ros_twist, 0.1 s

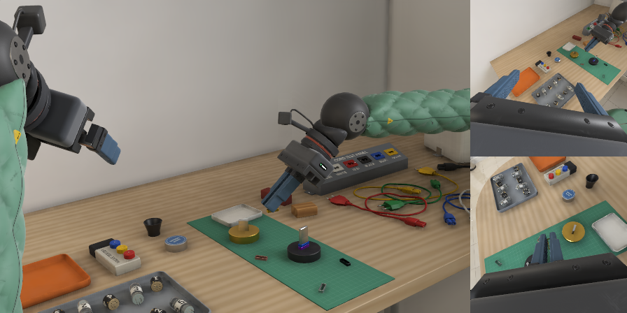R 759 -10 91, 31 66 -68, 90 -43 -1, 7. L 712 392 310, 58 -62 -53, -81 -51 -29, 110. Camera 112 687 467, 69 -66 -29, -70 -71 -5

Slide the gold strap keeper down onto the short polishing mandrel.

right_twist: {linear: {x: 0.105, y: 0.009, z: -0.015}, angular: {x: 0.05, y: -0.05, z: -0.68}}
right_gripper: {position: 0.006}
left_twist: {linear: {x: 0.000, y: 0.000, z: 0.000}, angular: {x: 0.00, y: 0.00, z: 0.00}}
left_gripper: {position: 0.110}
